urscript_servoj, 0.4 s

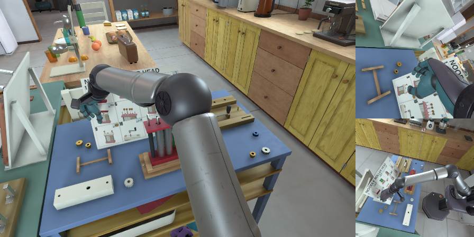R joints -2 51 25 55 -8 39 -26, 745 219 165, 10 -5 -99, 75 66 4, 33, tips 15 23 124, 21 71 125, 4 71 125, -13 71 122, -28 74 110. Torso joints 606. Base. Camera 42 121 645, 75 -25 -61, -34 -94 -3
servoj([-0.0365, 0.8871, 0.4350, 0.9544, -0.1431, 0.6839, -0.4620])
rq_move(167)
set_thumb([0.015, 0.023, 0.124])
set_index([0.021, 0.071, 0.125])
set_middle([0.004, 0.071, 0.125])
set_ring([-0.013, 0.071, 0.122])
set_little([-0.028, 0.074, 0.110])
set_torso([0.606])
set_base([0.000, 0.000, 0.0000])

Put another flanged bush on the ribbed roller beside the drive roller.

servoj([-0.1716, 1.1351, 0.4089, 0.7178, -0.1836, 0.6564, -0.4826])
set_index([0.021, 0.072, 0.125])
set_little([-0.027, 0.074, 0.110])
set_base([0.000, 0.000, 0.0001])
